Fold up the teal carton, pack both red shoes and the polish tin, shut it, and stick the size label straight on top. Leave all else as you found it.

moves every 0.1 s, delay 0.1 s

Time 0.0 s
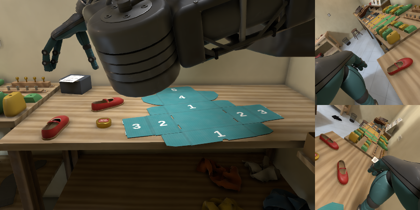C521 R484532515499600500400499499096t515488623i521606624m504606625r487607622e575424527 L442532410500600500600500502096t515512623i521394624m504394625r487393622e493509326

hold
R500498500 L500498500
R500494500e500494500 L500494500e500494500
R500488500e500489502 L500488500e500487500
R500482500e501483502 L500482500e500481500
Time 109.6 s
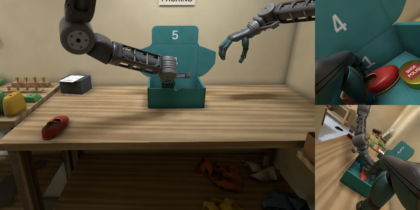C521 R581546505482598499402482498062t515508624i521585625m504585625r488586621e656487432 L513590514500596527500527404045t515485625i521424626m504425626r488425621e439515436

L500497498t500503500i500497500m500497500r500497500
L500485497t500504500i500495500m500495500r500494500
L500470496t500514499i500484499m500483499r500484500
L500457496t500518499i500481499m500480499r500483500e484493500
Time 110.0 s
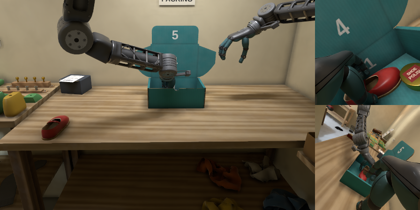C521 R581546505482598499402482498062t515508624i521585625m504585625r488586621e656487432 L513584513500596527500527404060t515491625i521416626m504417626r488418622e437514435

L498451494499500500500t500513500r500485500e481491501
L491450490497504500500i500494500m500494500r500492500e473487500
L482456483494509500500r500496500e462480499
L466471475489516500500e445465497
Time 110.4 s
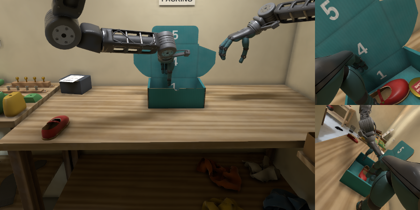C521 R581546505482598499402482498062t515508624i521585625m504585625r488586621e656487432 L510564508502597522494523403087t515505625i521402625m504402625r488403622e425508436

L453486468485521500500e435448496
L446494464482524500500
L446497464481525499500
L449498466482525499500
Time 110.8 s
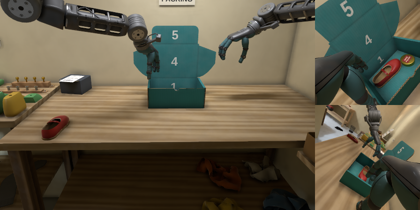C521 R581546505482598499402482498062t515508624i521585625m504585625r488586621e656487432 L489559493504600497461499408087t515504625i521402625m504403625r488402622e399484434

L450497467483523499500
L452498467485522499500
L452499468486522499500
L450502468488522500500
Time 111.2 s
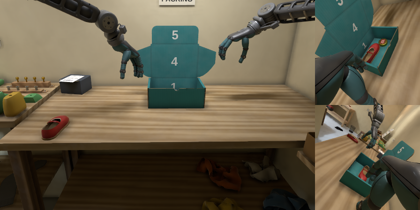C521 R581546505482598499402482498062t515508624i521585625m504585625r488586621e656487432 L469558478500597474433481428087t515504625i521402625m504403625r488402622e388460431

L449503466492522500500
L448506463495522500500
L448508462498523501500
L448509462500523501500
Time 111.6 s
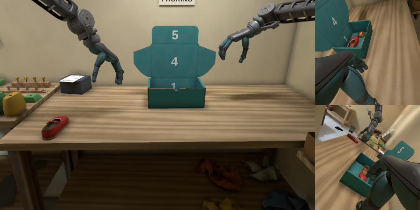C521 R581546505482598499402482498062t515508624i521585625m504585625r488586621e656487432 L447560463489594468414475456087t515504625i521402625m504403625r488402622e385447424

L448510461501522501500
L448510461502522501500
L448509461502523501500
L450511463502522501500
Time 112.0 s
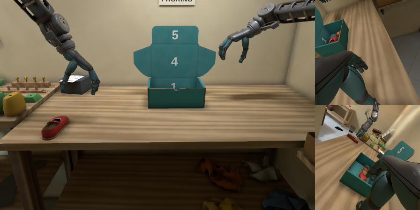C521 R581546505482598499402482498062t515508624i521585625m504585625r488586621e656487432 L424564447479595476404475485087t515504625i521402625m504403625r488402622e385437419

L454514465501520501500
L466520474501515500500
L482527486501509500500
L495524495
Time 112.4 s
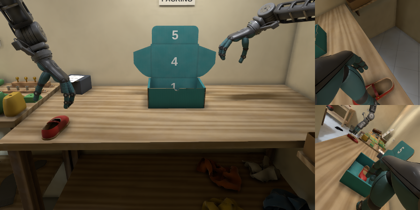C521 R581546505482598499402482498062t515508624i521585625m504585625r488586621e656487432 L409572437475595482403475505087t515504625i521402625m504403625r488402622e385439419

L500512499
hold
hold
hold
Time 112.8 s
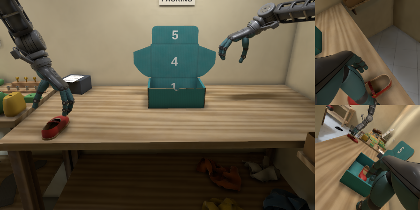C521 R581546505482598499402482498062t515508624i521585625m504585625r488586621e656487432 L409575436474595483403475506087t515504625i521402625m504403625r488402622e385441420

hold
L499511500500501500500t500496500i500505500m500505500r500505500
L499523500
L500527500500501500500i500505500m500505500r500505500
L500525500t500497499i500505500m500505500r500505500
